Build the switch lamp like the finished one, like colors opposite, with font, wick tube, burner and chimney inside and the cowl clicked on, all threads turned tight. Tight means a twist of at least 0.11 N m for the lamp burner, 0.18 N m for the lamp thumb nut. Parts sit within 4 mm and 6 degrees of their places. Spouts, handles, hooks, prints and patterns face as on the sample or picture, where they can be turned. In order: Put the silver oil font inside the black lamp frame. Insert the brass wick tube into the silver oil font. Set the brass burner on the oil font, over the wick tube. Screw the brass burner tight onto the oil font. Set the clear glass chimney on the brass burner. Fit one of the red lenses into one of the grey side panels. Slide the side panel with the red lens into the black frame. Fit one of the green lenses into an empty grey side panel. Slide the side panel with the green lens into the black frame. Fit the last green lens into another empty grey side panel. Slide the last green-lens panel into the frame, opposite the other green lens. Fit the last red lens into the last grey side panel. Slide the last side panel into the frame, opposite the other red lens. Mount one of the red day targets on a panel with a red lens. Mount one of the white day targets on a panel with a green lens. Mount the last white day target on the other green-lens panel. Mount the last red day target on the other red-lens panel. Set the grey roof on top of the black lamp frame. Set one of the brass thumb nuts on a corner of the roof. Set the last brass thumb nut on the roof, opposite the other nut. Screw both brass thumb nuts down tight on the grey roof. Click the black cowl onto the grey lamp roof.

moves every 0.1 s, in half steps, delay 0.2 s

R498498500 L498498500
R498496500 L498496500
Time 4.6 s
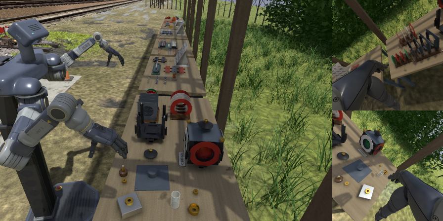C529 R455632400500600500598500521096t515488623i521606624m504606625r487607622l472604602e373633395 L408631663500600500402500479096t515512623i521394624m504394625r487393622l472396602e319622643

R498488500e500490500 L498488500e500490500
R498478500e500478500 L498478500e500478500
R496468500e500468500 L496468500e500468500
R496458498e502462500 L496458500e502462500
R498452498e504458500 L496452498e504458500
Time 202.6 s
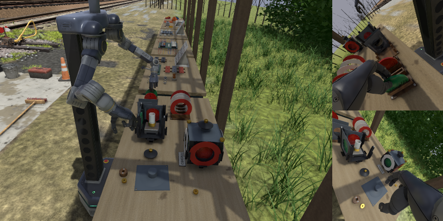C529 R461637447500600500588500547058t515510624i524583625m506583625r490540566l479539559e399619485 L480689679500600496503504600001t515459624i524443625m507443625r490459563l479460557e420599711

L498470502l500500498
L498468502r500500497l500499498
L498480500
Lr500499497l500499498
hold
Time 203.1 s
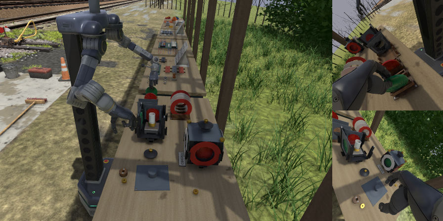C529 R461637447500600500588500547058t515510624i524583625m506583625r490540566l479539559e399619485 L480683679500600496503504600001t515459624i524443625m507443625r490459559l479459554e419596713

hold
L498476500r499499499l500499499
L498450500
L498426494e486456516
L496410484e488446518
L497410462e490450514
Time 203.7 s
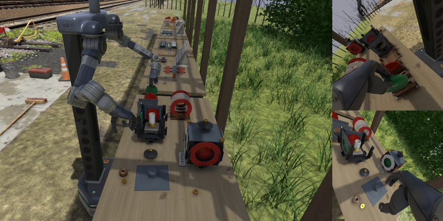C529 R461637447500600500588500547058t515510624i524583625m506583625r490540566l479539559e399619485 L480678679500600496503504600001t515459624i524443625m507443625r490458556l478458551e417593714

L495422440498500500500e494460510
L496446420e510478504
L496466406498498500500e520492500
L496482398496498500500e530500499
L494490396e538504497
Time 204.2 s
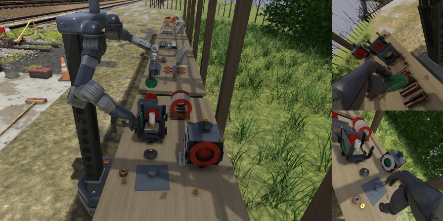C529 R461637447500600500588500547058t515510624i524583625m506583625r490540566l479539559e399619485 L479657666500600496503504600001t515459624i524443625m507443625r490458556l478458551e416581717

L494494396496500500500e548508493
L494492396e556506491
L494494398496500498500e564506485
L496494398496498498500e570506479
L496492400496498500500e577504474
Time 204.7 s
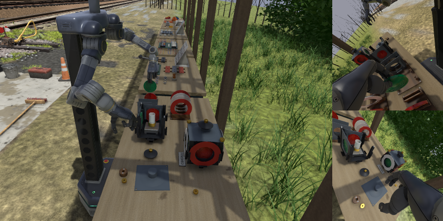C529 R461637447500600500588500547058t515510624i524583625m506583625r490540566l479539559e399619485 L478654637500600494502506600001t515459624i524443625m507443625r490458556l478458551e428582716

L494494404e579504470
L496508422e567512467
L495522444496500500500e547518471
L497534472
L496536492
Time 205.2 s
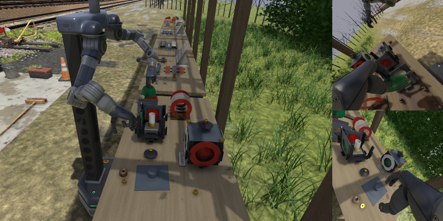C529 R461637446500600500588500547058t515510624i524583625m506583625r490540566l479539559e399619485 L478654611500600492501508600001t515459624i524443625m507443625r490458556l478458551e448583708

L496524500
hold
Lt511447458m497528481r500499500
hold
hold
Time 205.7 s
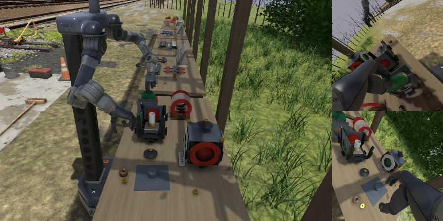C529 R461637447500600500588500547058t515510624i524583625m506583625r490540566l479539559e399619485 L477661607500600490501510600001t515459624i524443625m507443625r490458556l478458551e451588705

L498502502
L498508502
L498510500
L498510500
L498510502
L498512502
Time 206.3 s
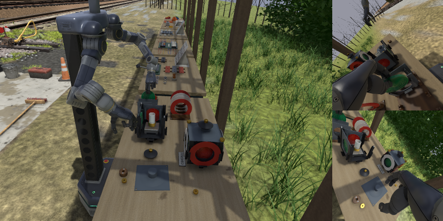C529 R461637447500600500588500547058t515510624i524583625m506583625r490540566l479539559e399619485 L478662606500600490501510600001t515459624i524443625m507443625r490457556l478458551e451589704

L498512502
L496510500498500500500
L498508502
L498504502
hold
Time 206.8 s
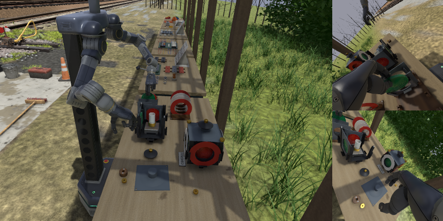C529 R461637446500600500588500547058t515510624i524583625m506583625r490540566l479539559e399619485 L477666606500599490501510599001t515459624i524443625m507443625r490457556l478458551e451592704

hold
L498508502
L498518500
L498522500
L496520498
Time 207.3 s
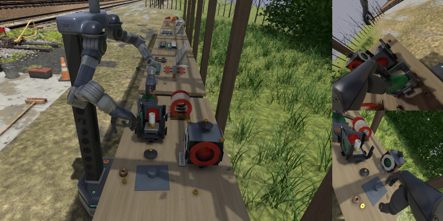C529 R461637446500600500588500547058t515510624i524583625m506583625r490540566l479539559e399619485 L478668606500599490501510599001t515459624i524443625m507443625r490457556l478458551e450593704

L498512492e514502490
L498504488e518496490
L498502488e514500490
L496502488e510504490
Le506502494
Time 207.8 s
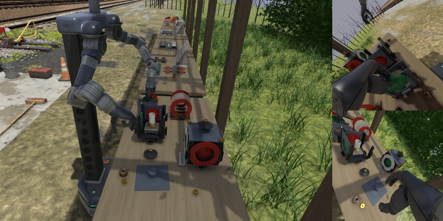C529 R461637447500600500588500547058t515510624i524583625m506583625r490540566l479539559e399619485 L478671604500599490501510599001t515459624i524443625m507443625r490457556l478458551e452595702

hold
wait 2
Lt502485494i500499498m501496498l501500500
Lt500499500i500488500m502488498
Lt499500500i499488500m503488498
Lt499500500i499488498m502487497
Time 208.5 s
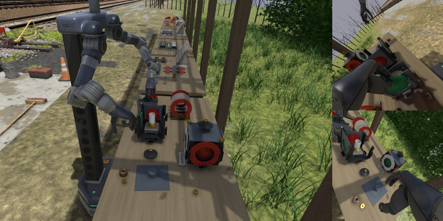C529 R461637447500600500588500547058t515510624i524583625m506583625r490540566l479539559e399619485 L477672603500600490501510600002t515459624i524443625m507442625r490457556l478458551e454595701

L498498496500500500500t500498500i502491500m501491501
Lt501497499i502497501m499496502
Lm499501503
L498500500i501503501
Lt500496499
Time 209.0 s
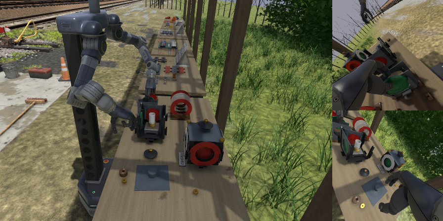C529 R461637447500600500588500547058t515510624i524583625m506583625r490540566l479539559e399619485 L477672603500600490501510600022t515463625i525426625m509425624r490457556l479458551e454595700

hold
hold
L496508500
L496520502
L498524502
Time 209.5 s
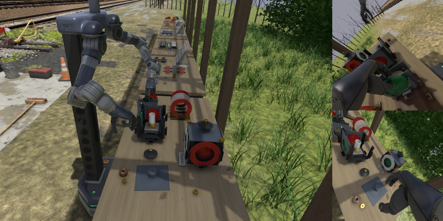C529 R461637447500600500588500547058t515510624i524583625m506583625r490540566l479539559e399619485 L477672603500600490501510600020t515463625i526429626m509428625r490457556l479458551e454595700

L500524502
L500524502
L500526502
L498524502
L498520502
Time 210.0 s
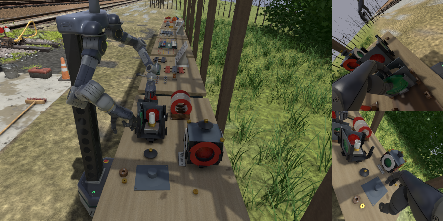C529 R461637447500600500588500547058t515510624i524583625m506583625r490540566l479539559e399619485 L477678604500600490501510600020t515463625i526429626m509428625r490457556l479458551e452599699

L496512500
hold
L498500500
hold
Lt500506499i498505499m498507500r500502507l500502505
Lt500512498
Lt500512498
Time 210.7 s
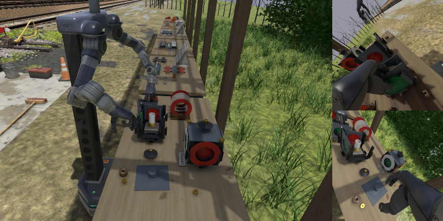C529 R461637447500600500588500547058t515510624i524583625m506583625r490540566l479539559e399619485 L477682604500600490501510599019t515463625i526429626m509428625r490457556l479458551e451602698

Lt500507500i499502500
L498498504t500500501r500500502l500500502
L498490504r500500502
L498480506498502500500r500500502
L498478506
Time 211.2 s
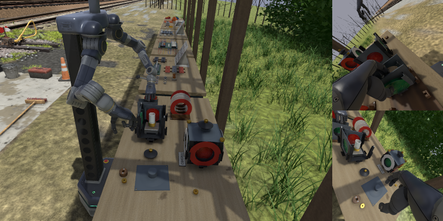C529 R461637446500600500588500547058t515510624i524583625m506583625r490540566l479539559e399619485 L477682603500600490501510599025t515474624i524435625m507435625r490459563l478460557e451602698

L500480506498500500500r500501501l501501501
L500486502
L498494502
Ll500501501
hold
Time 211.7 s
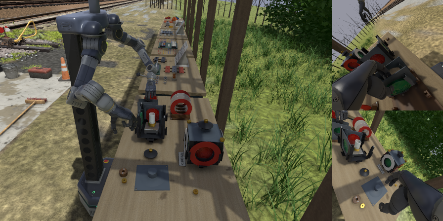C529 R461637446500600500588500547058t515510624i524583625m506583625r490540566l479539559e399619485 L478677604500599489502511599022t515472625i524435625m507435625r490460566l479460559e450600700

L498500500t500495500i500504500m500503500
L498500496i500505500m500504500
L500500492502500498500t500495500i500505500m500504500
Lt500495500i500505500m500504500
Lt500495500i500505500m500504500
Lt500495500i500505500m500504500
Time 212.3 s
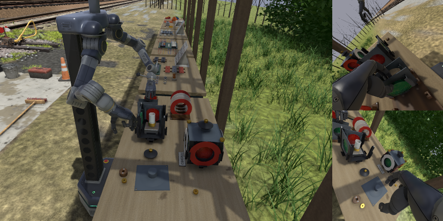C529 R461637447500600500588500547058t515510624i524583625m506583625r490540566l479539559e399619485 L478677603500599489502511599014t515468625i524439625m507438625r490460566l478461560e451600699

Lt500495500i500504500m500504501
Lt500494499i500500499m500505500
Lt500494500m500505500
Lt500497499i499503499m500501499
Lt502482493i498510497m499508495r500500499l501499499
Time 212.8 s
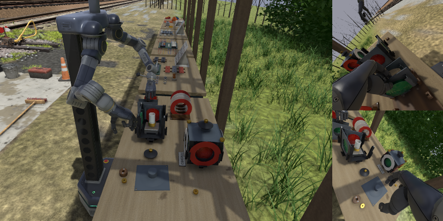C529 R461637447500600500588500547058t515510624i524583625m506583625r490540566l479539559e399619485 L478677603500599490502510599003t515462625i524444626m507444626r490460566l478461560e452600699

Lt505463479i496520492m498518489r500500497l501499498
Lt509448461i494528485m497527482l501500497
Lt510445455i492530483m497528480r500500497l501500497
L496498500t511444454r500500497
L498490498m497526482r500500497l501500498e506492500
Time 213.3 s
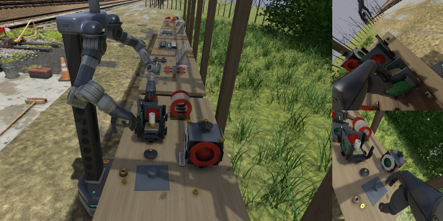C529 R461637447500600500588500547058t515510624i524583625m506583625r490540566l479539559e399619485 L478677603500600490502510600000t515461625i525446625m506446625r490460564l479461558e452599699

L498480498t511443453r500500497l500500498
L498468500t511445455i493528483m497526482l500500498
L496468502t510448457i492529482m497527480r500499497l500500498
L496476502
Ll500499498
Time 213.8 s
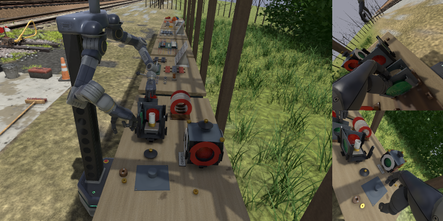C529 R461637446500600500588500547058t515510624i524583625m506583625r490540566l479539559e399619485 L478674603500600490502510600000t515458624i524447625m506447624r490460560l479461554e453597700

hold
Lr500499499
L498494500
L498474502l500499499
L498448502r499499499
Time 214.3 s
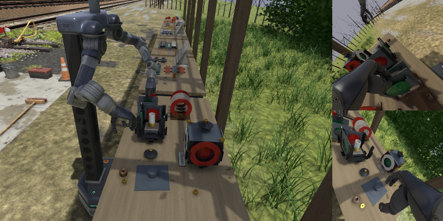C529 R461637446500600500588500547058t515510624i524583625m506583625r490540566l479539559e399619485 L478671603500599490502510599000t515458624i524447625m506447624r490459557l479460552e453595701

L498420502e510452512
L498402500e512438514
L500392494500496500500e514434510
L504392486500490502500e518432504
L511402472500480502500
